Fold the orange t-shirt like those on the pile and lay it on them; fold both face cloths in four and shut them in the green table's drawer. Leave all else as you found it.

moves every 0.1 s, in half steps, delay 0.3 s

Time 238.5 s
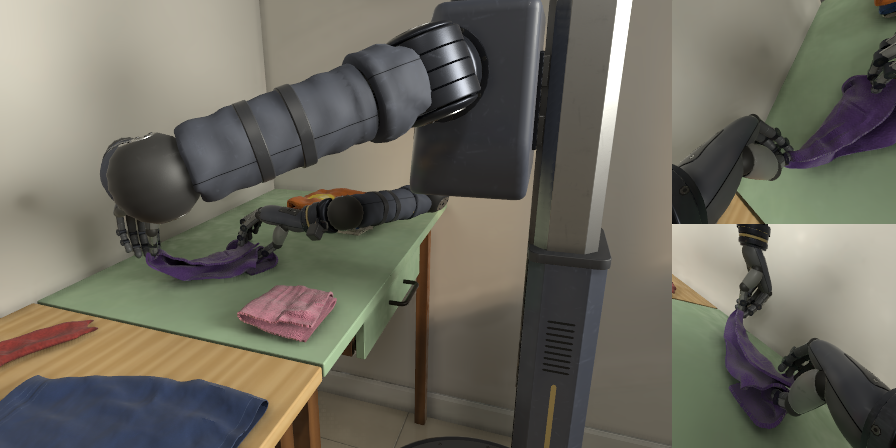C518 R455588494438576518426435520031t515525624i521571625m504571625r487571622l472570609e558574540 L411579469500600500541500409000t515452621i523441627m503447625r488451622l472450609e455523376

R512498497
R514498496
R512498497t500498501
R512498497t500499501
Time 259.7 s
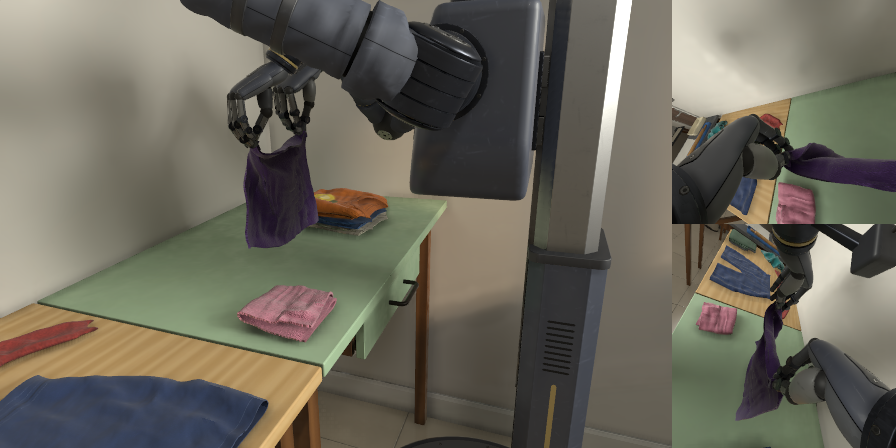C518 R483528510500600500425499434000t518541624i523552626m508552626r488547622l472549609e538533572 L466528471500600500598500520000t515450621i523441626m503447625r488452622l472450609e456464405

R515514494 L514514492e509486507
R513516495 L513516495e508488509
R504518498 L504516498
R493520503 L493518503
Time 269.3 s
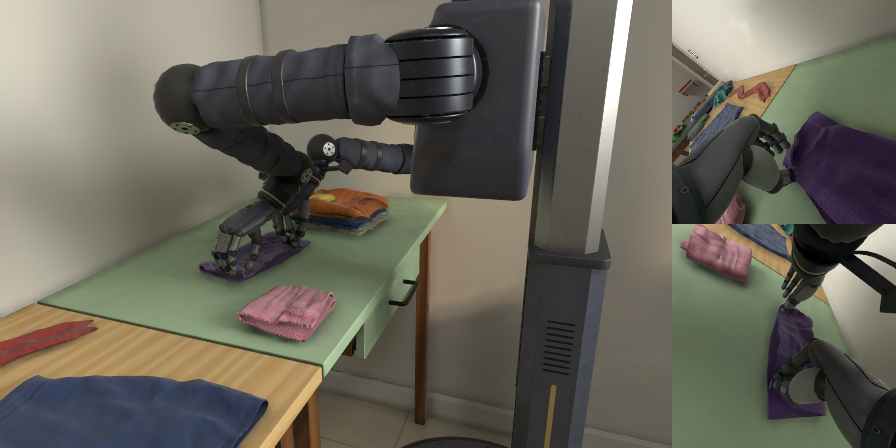C518 R476592512499600499425499434000t518541624i523552626m508552626r488547622l472549609e562557565 L450589473486599492584516551028t515475624i521432625m504432625r487432622l472430609e451506427

L475502476t500498500i500501500m500501500
L475502478t499512503i500496502m500498501r500496500l500496500
L475500478
L475500476i500497501e494488475
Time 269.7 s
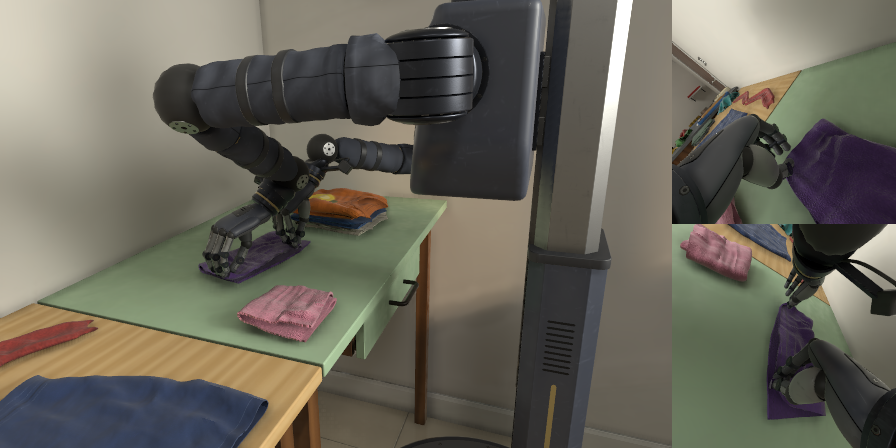C518 R476592512499600499425499434000t518541624i523552626m508552626r488547622l472549609e562557565 L445589470482598489584521551011t516461621i521437624m504435624r487436622l472434609e451506425

L475498478502502499500e495486478
L481484480501512497500
L487472479501524493500
L490464481503528492500
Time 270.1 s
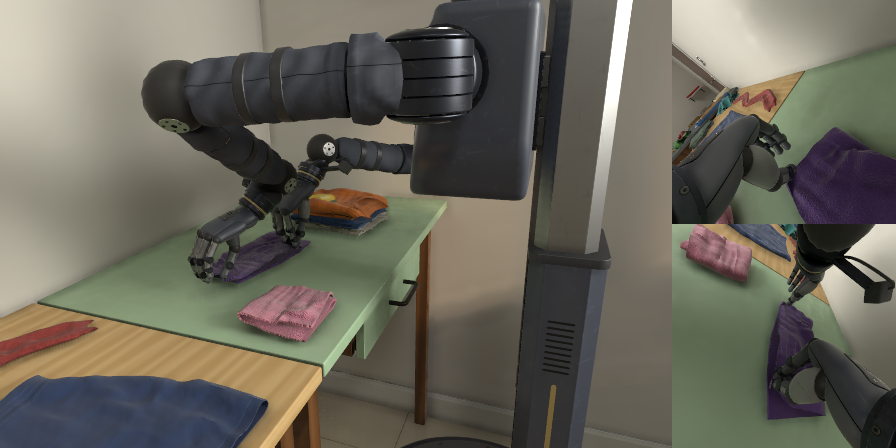C518 R476592512499600499425499434000t518541624i523552626m508552626r488547622l472549609e562557565 L440590464482598489584521551024t515472624i521433625m504433625r487433622l472431609e449505419

L491464480503528492500
L491466480501528493500e499472431
L492466482501528493500e502482428
L490464482503528492500e506476428
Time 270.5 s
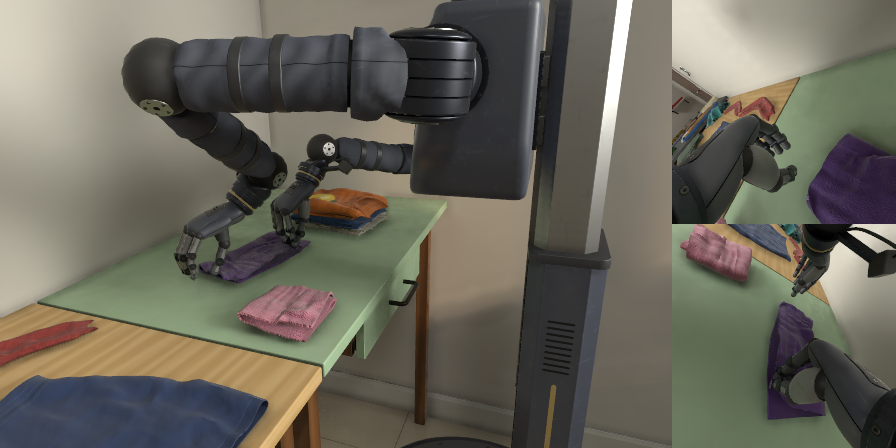C518 R476592512499600499425499434000t518541624i523552626m508552626r488547622l472549609e562557565 L437584460485599493591517538025t515473624i521433625m504433625r487432622l472430609e448497409

L490464482503528492500
L496474484501532493500
L497484488499536494500e514496435
L498488490498536496500e514506435
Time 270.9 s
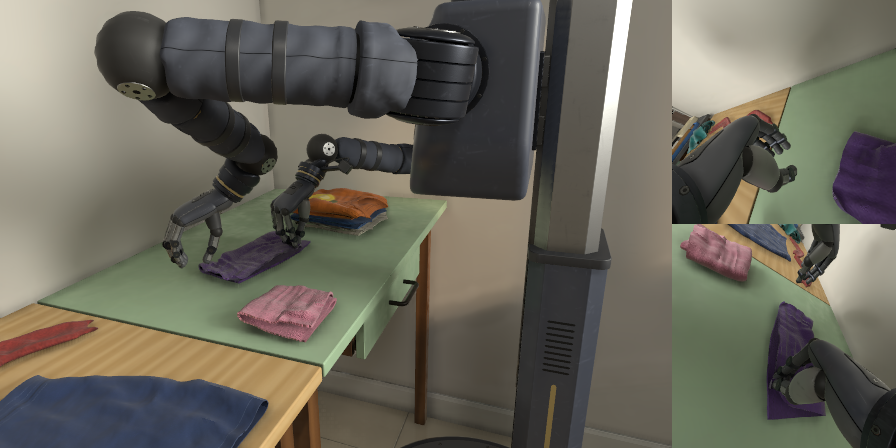C518 R476592512499600499425499434000t518541624i523552626m508552626r488547622l472549609e562557565 L435576456489599498598511518025t515473624i521433625m504433625r487432622l472430609e448491394

L500488489498536496500e516502441
L500486489500536496500
L500486489499536494500e522502445
L498486490498536496500e523510440
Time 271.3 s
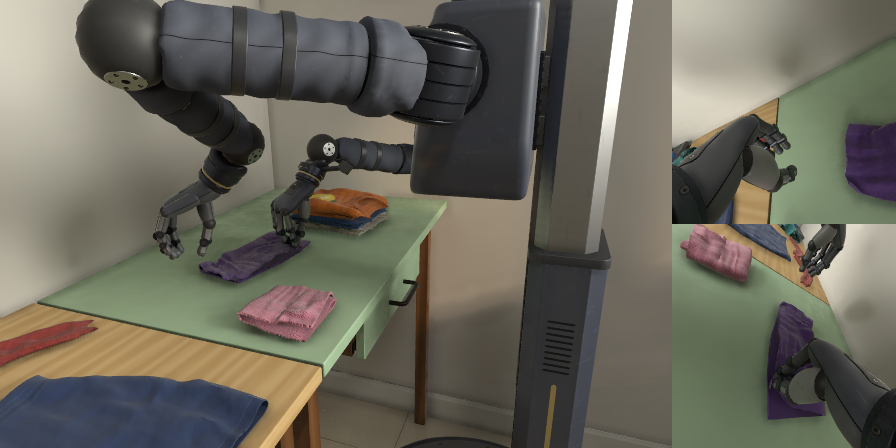C518 R476592512499600499425499434000t518541624i523552626m508552626r488547622l472549609e562557565 L435572453493600500599507492025t515473624i521433625m504433625r487432622l472430609e451489380

L498486490500536496500
L500488489499536494500
L501488491498534496500
L498492496499520498500e512504477
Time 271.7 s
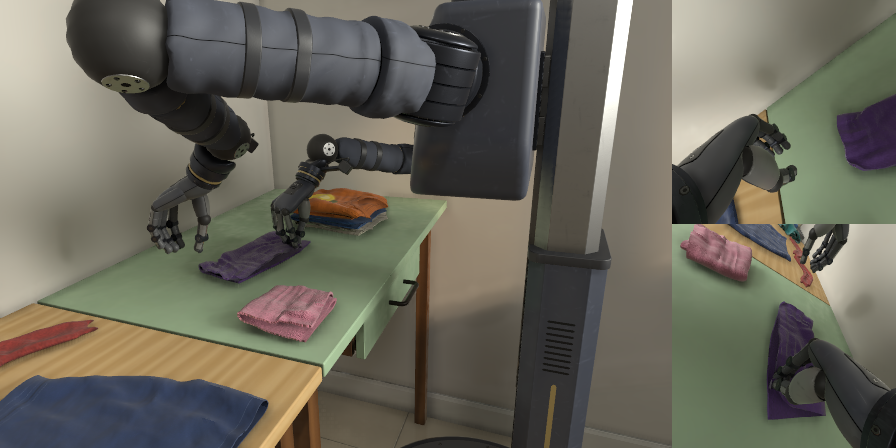C518 R476592512499600499425499434000t518541624i523552626m508552626r488547622l472549609e562557565 L435569451497600500594503465025t515473624i521433625m504433625r487432622l472430609e456490367

hold
hold
L500500500500500500500
hold
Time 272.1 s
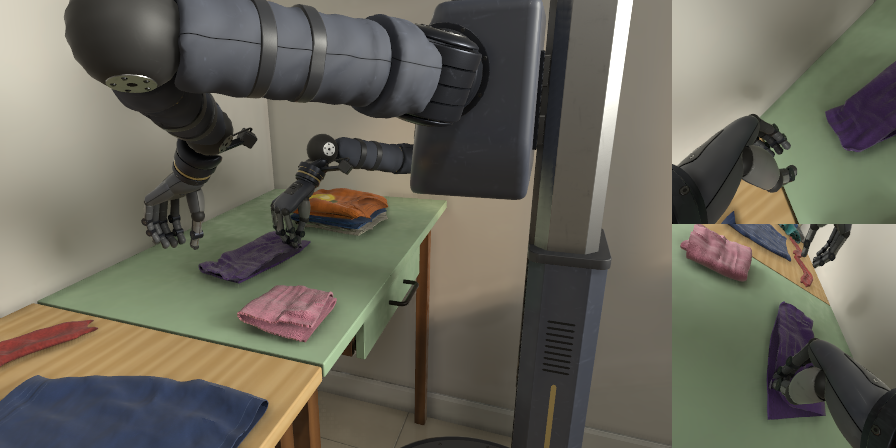C518 R476592512499600499425499434000t518541624i523552626m508552626r488547622l472549609e562557565 L435566449500600500583500445025t515473624i521433625m504433625r487432622l472430609e460489360

Rt503540476i495474487r500501500
R503508501501500497500t501527486i497485493m497495496r499508501l498507502
R505506502t497498498i499507499m497510499r498521502l498518502
R506506504501498497500t496477500i499520500m498522500r499530502l499524501
R507504506t496473500i498522499m498519500r500521499l502523499
